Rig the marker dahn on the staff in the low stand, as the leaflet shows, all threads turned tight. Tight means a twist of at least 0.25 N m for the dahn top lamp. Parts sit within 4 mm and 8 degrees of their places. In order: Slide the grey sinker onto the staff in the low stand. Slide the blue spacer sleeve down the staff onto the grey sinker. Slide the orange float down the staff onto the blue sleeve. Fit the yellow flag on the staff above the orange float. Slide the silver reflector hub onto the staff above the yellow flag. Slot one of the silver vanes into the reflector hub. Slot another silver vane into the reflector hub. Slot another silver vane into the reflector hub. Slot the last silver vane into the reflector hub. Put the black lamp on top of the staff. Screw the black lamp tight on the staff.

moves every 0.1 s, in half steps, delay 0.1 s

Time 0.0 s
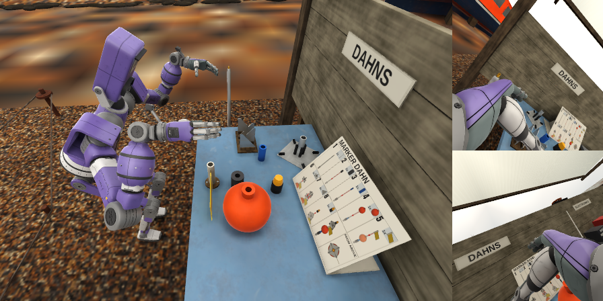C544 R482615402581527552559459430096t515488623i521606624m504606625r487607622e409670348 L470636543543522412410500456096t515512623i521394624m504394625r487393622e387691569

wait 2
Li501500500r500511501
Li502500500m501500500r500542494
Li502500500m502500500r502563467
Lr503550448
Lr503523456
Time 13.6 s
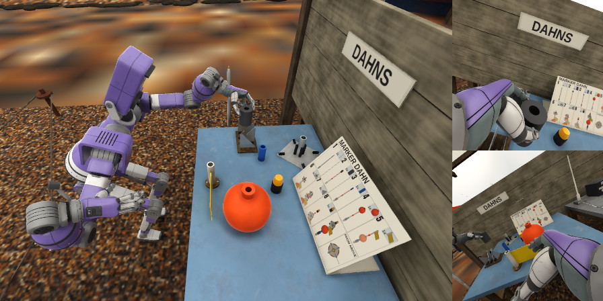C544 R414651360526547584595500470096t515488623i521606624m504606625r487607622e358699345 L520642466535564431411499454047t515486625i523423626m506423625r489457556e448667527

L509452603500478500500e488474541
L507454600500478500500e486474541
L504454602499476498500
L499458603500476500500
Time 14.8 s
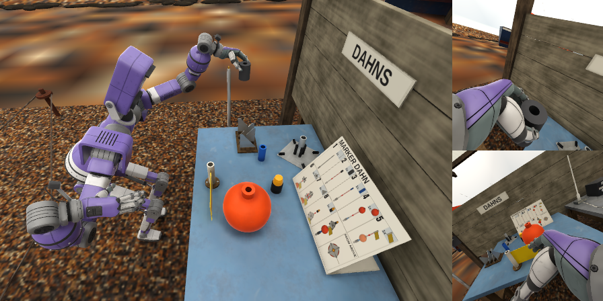C544 R414651360526547584595500470096t515488623i521606624m504606625r487607622e358699345 L519620532564563456444499417047t515486625i523423626m506424625r489457556e437653551

L464474602500474500500
L459478598500474500500
Re500500500 L453482597500474500500e464496542
Re500500500 L446486595500476500500e461498544
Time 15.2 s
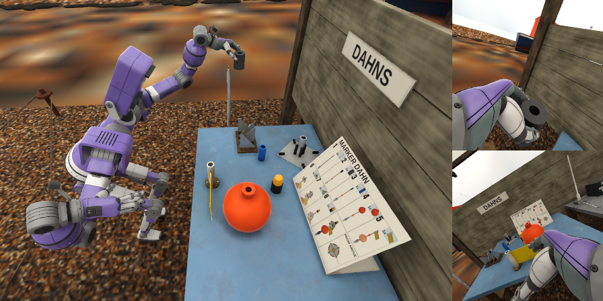C544 R414651360526547584595500470096t515488623i521606624m504606625r487607622e358699345 L511617554571563469461499408047t515486625i523423626m506423625r489457556e431652559

Re500500500 L441488591500476500500e459502543
Re500500500 L447498579500478500500e463508538
L458514561500482500500
L474524539500488500500
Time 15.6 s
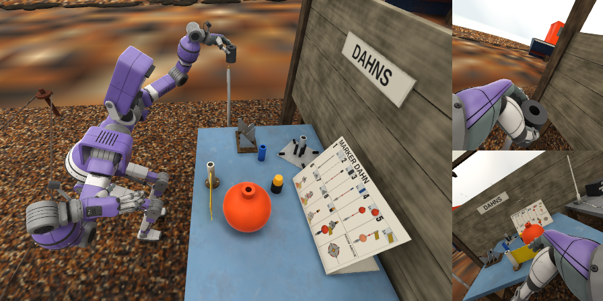C544 R414651360526547584595500470096t515488623i521606624m504606625r487607622e358699345 L501618572575563480476499403047t515486625i523423626m506423625r489457556e423654567

L484528519
L492520503m500520492
hold
hold
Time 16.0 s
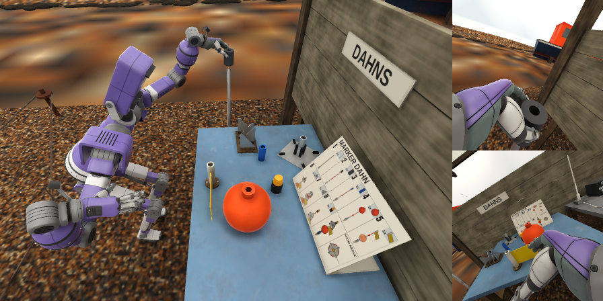C544 R414651360526547584595500470096t515488623i521606624m504606625r487607622e358699345 L499624575575563482478499402047t515486625i523423626m506424625r489457556e420658570

L497492500
hold
L496500498500500497500
L493508498500498493500
L492518499500498493500
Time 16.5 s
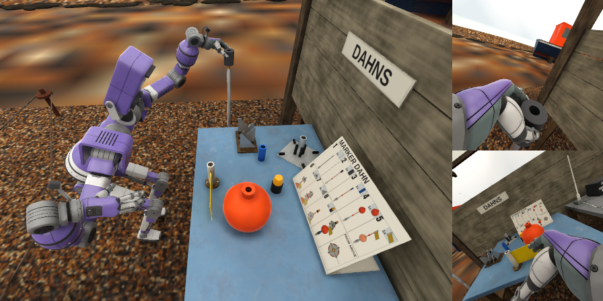C544 R414651360526547584595500470096t515488623i521606624m504606625r487607622e358699345 L500624574576563482478499402047t515486625i523423626m506424625r489457556e420658570

L493522500
L497524500
L496524498
L496526498
